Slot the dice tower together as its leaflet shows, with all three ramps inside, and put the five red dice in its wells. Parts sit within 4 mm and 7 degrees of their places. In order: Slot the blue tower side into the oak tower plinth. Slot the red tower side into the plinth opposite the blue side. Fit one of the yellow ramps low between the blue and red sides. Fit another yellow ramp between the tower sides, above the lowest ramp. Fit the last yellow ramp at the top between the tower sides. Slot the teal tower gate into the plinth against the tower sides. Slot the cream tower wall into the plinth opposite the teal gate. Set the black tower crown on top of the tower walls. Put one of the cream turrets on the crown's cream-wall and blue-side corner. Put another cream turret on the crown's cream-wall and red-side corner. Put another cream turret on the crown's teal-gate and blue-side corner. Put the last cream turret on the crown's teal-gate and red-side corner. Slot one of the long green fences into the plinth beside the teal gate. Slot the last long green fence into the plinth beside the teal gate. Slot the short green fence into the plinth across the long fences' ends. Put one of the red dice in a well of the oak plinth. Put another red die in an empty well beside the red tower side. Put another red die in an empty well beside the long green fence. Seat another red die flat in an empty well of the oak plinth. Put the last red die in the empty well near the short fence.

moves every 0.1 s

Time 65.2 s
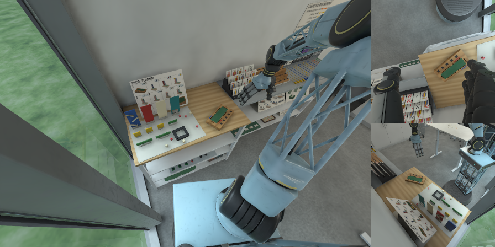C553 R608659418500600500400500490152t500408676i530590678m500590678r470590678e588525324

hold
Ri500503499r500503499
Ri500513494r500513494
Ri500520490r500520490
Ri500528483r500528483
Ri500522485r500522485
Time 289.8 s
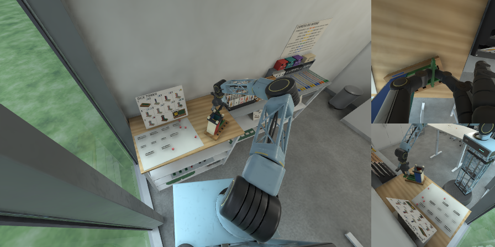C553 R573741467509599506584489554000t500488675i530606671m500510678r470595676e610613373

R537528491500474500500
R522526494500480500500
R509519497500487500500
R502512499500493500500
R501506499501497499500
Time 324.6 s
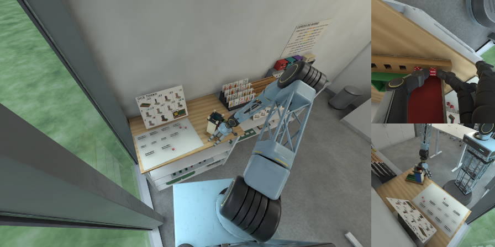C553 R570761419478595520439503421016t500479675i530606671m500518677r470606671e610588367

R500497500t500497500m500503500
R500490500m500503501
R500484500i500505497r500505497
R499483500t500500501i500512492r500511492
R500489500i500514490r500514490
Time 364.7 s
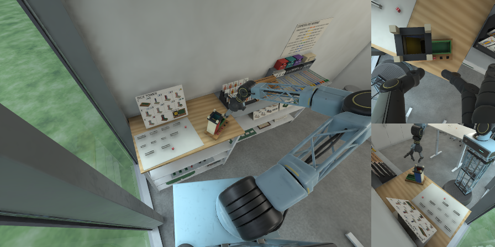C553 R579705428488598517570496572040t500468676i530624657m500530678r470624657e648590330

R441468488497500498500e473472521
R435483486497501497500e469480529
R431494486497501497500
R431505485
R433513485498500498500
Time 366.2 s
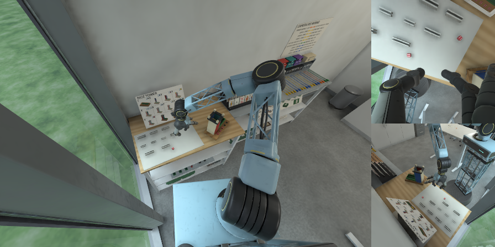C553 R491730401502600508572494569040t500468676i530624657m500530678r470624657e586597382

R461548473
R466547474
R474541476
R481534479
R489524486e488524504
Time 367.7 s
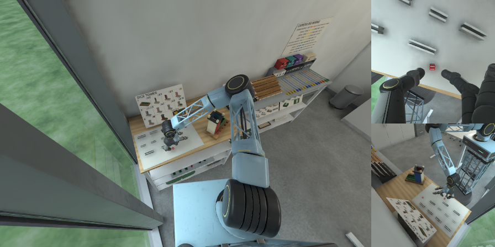C553 R474756386501600508572494569039t500468676i530624657m500530678r470624657e566619390

R500514501t500508500m500492500
R500514500t500511500m500489500
R500512499t500512500m500489500
R500507500t500503499m500496499r500499501
Rt500504499i500496503m500494498r500495505
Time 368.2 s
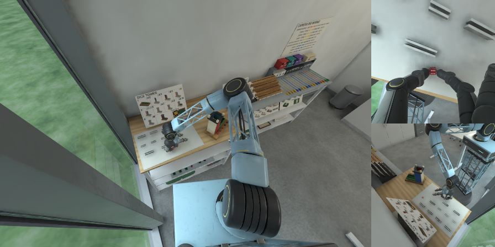C553 R474763386500600508572494569015t500480676i530624657m500518678r470624657e565623390

Rt500502500i500500499m500498500r500501500
R500500500t500501500i500501499m500499500r500501500
Rt500503499i500497502m500496499r500498501
Ri500494505r500495504
Rt500503499i500492506m500495498r500492506
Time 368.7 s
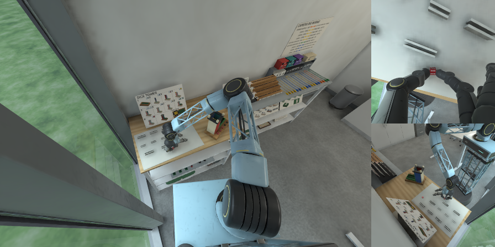C553 R473763386500600508572494569012t500481675i530620661m500516677r470621660e565624390

Rt500503499i500492506r500492506
Ri500493505r500492506
Ri500493505r500492505
Ri500494504r500492505
R500499500i500494504r500494504
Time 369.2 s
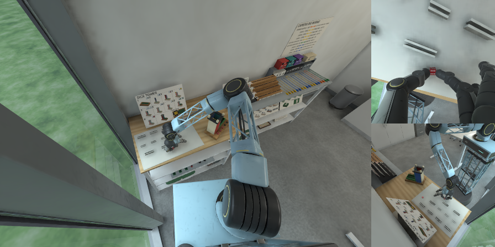C553 R473763386500600508572494569012t500481675i530610668m500516677r470609668e565624390

R500497500
R500491500
R500487500
R500485500e504490499
R501487499e504492499
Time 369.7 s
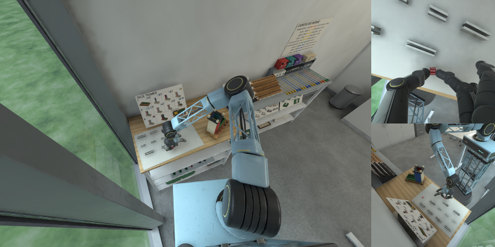C553 R473758387500600508572494569012t500481675i530606671m500516677r470606671e566620390

R501491499e503495499
R500495500
hold
hold
hold
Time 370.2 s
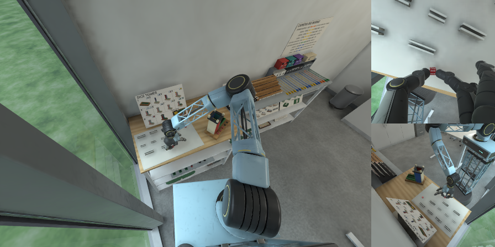C553 R474755386500600508572494569012t500481675i530606671m500516677r470606671e567618390

R503493502
R507484506
R515473511500499501500
R523465514e530471490
R532458517500498502500e540466485
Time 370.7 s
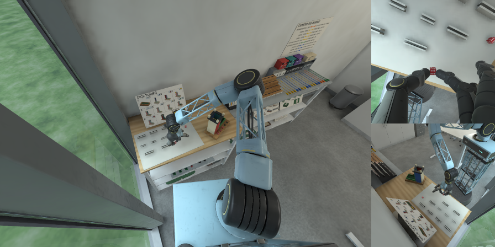C553 R480744391499600508572495570012t500481675i530606671m500516677r470606671e574610387

R539454518501498502500e549460479
R545454518501498502500e552460474
R547455517500498502500e552462470
R550457518500498502500e553464466
R552460517500498502500e552468463
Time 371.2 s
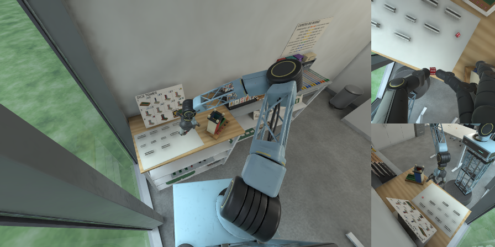C553 R503721400495599510569496572012t500481675i530606671m500516677r470606671e599591374

R554463516500498502500e552473460
R556466516499498502500e550476458
R558469517500498502500e548482457
R560472517500498502500
R561477516500498502500
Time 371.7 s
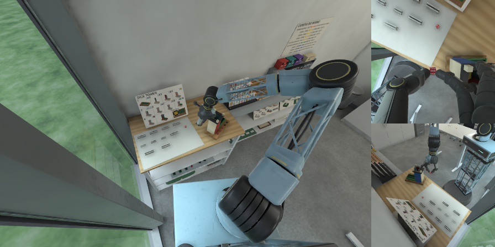C553 R532705408490599510566499575012t500481675i530606671m500516677r470606671e624580353

R562481517500498503500
R564488519e539507461
R565494520500498502500
R564503521500498502500
R562512522500498503500
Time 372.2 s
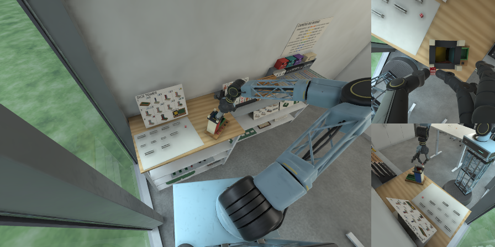C553 R564701418485598510563502577012t500481675i530606671m500516677r470606671e642583334

R557523524
R553533525501499501500
R543542526501499501500
R535549526
R524556526
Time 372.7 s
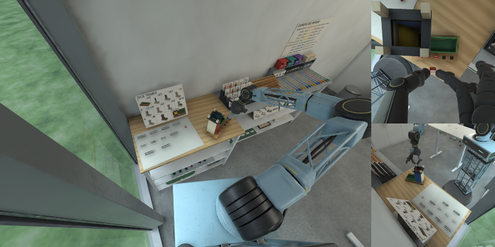C553 R587721431481598509562504578012t500481675i530606671m500516677r470606671e650602332

R516560526
R508560524
R503556521
R498548517
R496538513
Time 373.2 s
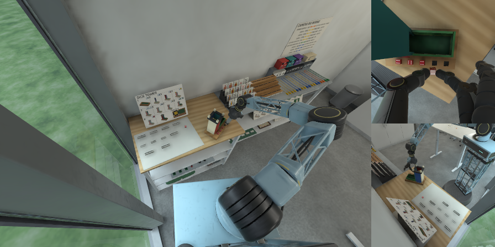C553 R590748441482598509562504578012t500481675i530606671m500516677r470606671e647623342

R495526508
R496516505
R497508502
R499503501
R500501500
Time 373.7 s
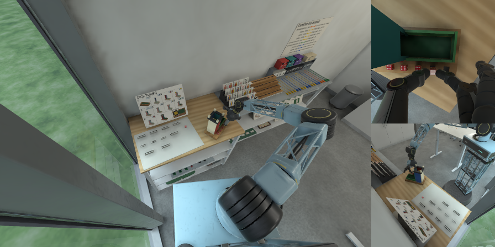C553 R589754443482598510562503578012t500481675i530606671m500516677r470606671e644629345

Re500501500
hold
hold
hold
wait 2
R499502500
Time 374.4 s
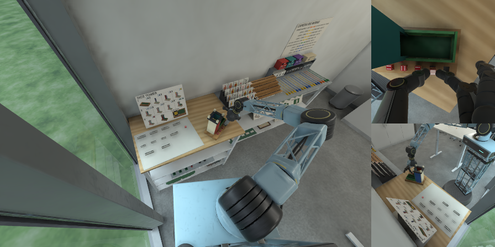C553 R589755443482598510562503578012t500481675i530606671m500516677r470606671e644630345

R498505500
R498506500
R499505500
hold
hold
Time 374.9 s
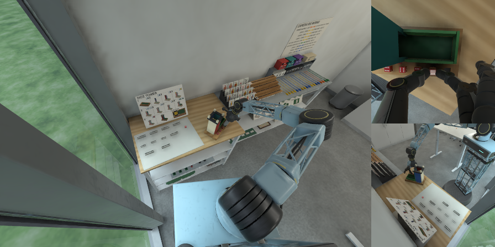C553 R588758443482598510562503578012t500481675i530606671m500516677r470606671e644631346

R501501500
R502501500
hold
hold
R500501500
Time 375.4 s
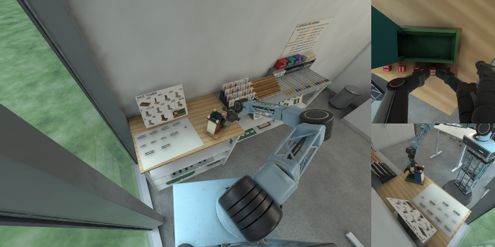C553 R589758443482598510562503578012t500481675i530606671m500516677r470606671e644632346

R500502500
hold
hold
hold
R499497499
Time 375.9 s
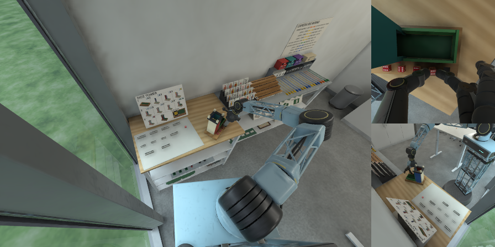C553 R589758443482598510562503578011t500481675i530606671m500516677r470606671e644632346

R499494499
R500494500
Rm500498500
Rm500499500
Rt500498501i500519486m500504502r500519486
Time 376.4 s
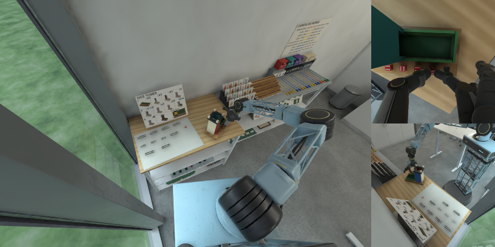C553 R589756443482598510562503578006t500483675i530606670m500512676r470606671e644630345

Rm500502501
Rt500501500i500510493m500498500r500510492
Rt500498501i500506495m500503501r500506495
Rt500495501m500507501
Rm500508501
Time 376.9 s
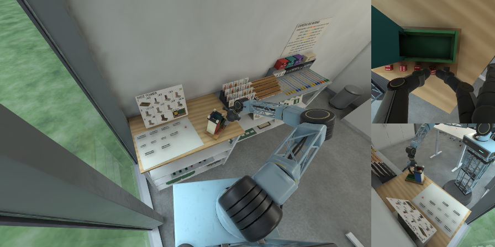C553 R589756443482598510562503578014t500480676i530624657m500517678r470625657e644630345

Ri500501499
hold
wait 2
R500495500
R500488500
R500484500
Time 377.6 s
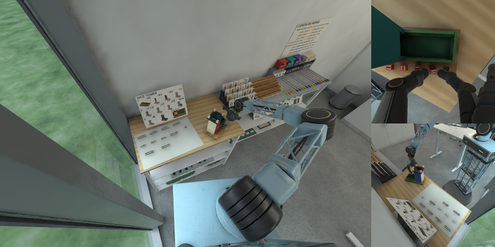C553 R589754443482598510562503578020t500477676i530625657m500521678r470625657e644629345

R500485500
R499490500
hold
hold
hold
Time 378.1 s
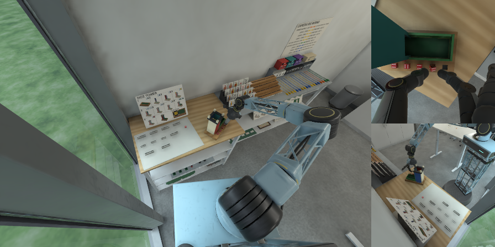C553 R589750443482598510562503578020t500477676i530625657m500521678r470625657e645626344

R499497500496500498500t500503500m500498500
R497494501491499496500t500506500m500495500
R492495502487498494500
R488498501485498493500t500506500m500495500
R488503500489499495500t500506500m500495500
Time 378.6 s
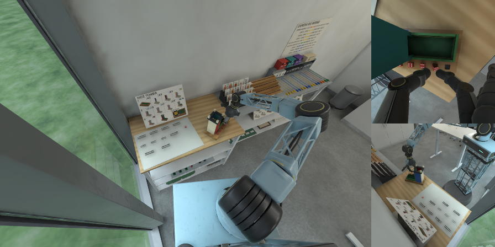C553 R587749443489599495561511578010t500483676i530625657m500516678r470625657e637625354

R490507500t500506500m500495500
R495508498t500506500m500495500
Rt500505500m500495500
R500501500m500495500
Rt500503499i500499501m500496499r500499501
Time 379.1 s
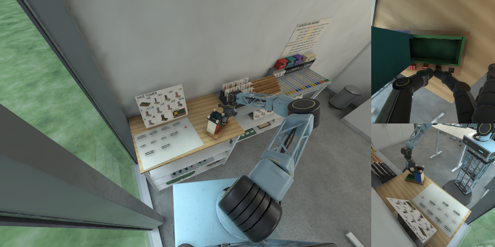C553 R584751443491599491561513578000t500489677i530625657m500510679r470625657e633626357

Rt500505498i500493506m500493497r500495504
Rt500506498m500493497r500493506
Ri500492506r500493506
Rt500505498i500492506r500492506
Ri500492506
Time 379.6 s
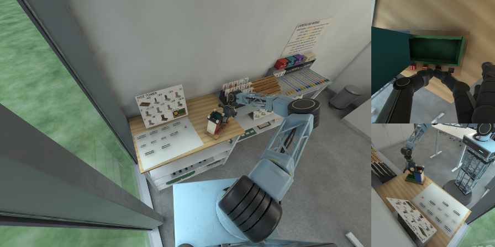C553 R584751443491599491561513578000t500490676i530614665m500509678r470615665e633626357

Ri500492505
Ri500494504r500495503
Ri500496502r500494504
Ri500497502
R500501500500500499500r500496503
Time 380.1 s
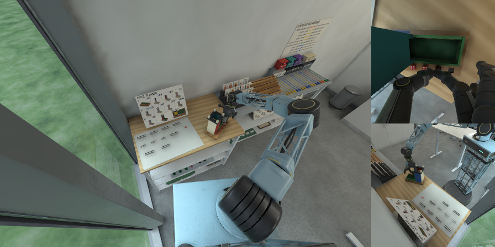C553 R584751443491599491561513578000t500491676i530606670m500509678r470608670e633626357

R500503500r500497501
R499505500r500499501
R499506501r500499500
R499506501500500499500
R499506500
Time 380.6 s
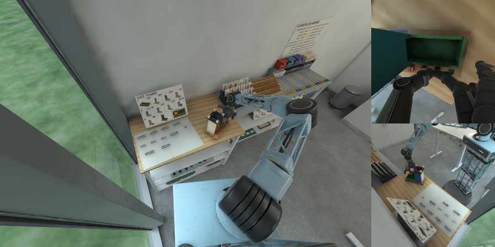C553 R584754443493599491562512578000t500491676i530605671m500509678r470605671e632628358

R500506499
R502506498
R502505499
R502505498
R502506498
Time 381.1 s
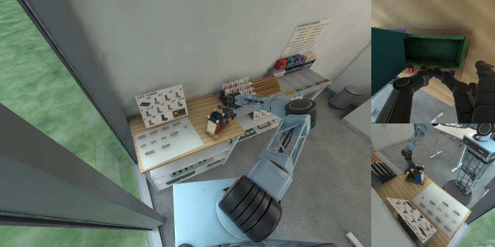C553 R585756443493599491561512578000t500490676i530605671m500509678r470605671e632629358

R503507497
R504508496
R504508496
hold
R501499499500500500500
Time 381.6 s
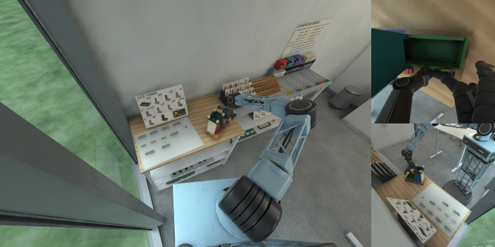C553 R584756443492599492561511578000t500490676i530605671m500508677r470605671e632629358

hold
hold
hold
hold
R500502499
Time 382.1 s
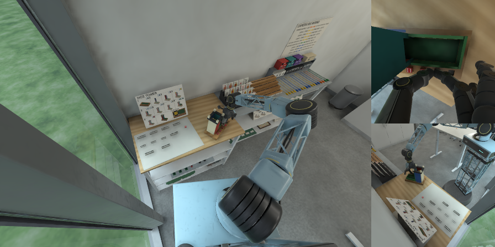C553 R584755443492599492561511578000t500490676i530605671m500509678r470605671e632628358

hold
R500498499499500499500
R501489498
R501481499
R500478500
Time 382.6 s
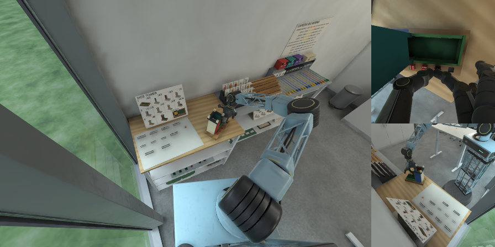C553 R584751443493599491561511578000t500490676i530605671m500509678r470605671e633626358

R500482500
R500490500
hold
hold
R501500500
